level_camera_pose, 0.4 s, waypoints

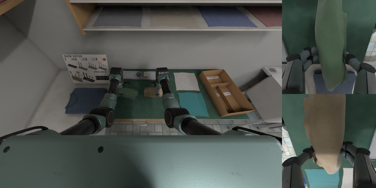R 140 719 441, 0 100 0, 0 0 100, 57, tips 0 -43 145, 12 30 147, -12 32 147. L -164 720 444, 0 100 0, -5 0 -100, 59, tips 0 43 145, 12 -34 147, -12 -31 147. Base. Head 0 60. Camera 860, 0 87 49, 100 0 0
R535680360500600500500500600057t500500500i500500500m500500500 L459680361500600500495500400059t500500500i500500500m500500500 B500500500 E500500

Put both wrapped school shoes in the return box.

R535679360500600500500500600042t500522496i500482495m500482496 L459680360500600500493500400044t500478496i500519496m500515496 B501500500 E499500
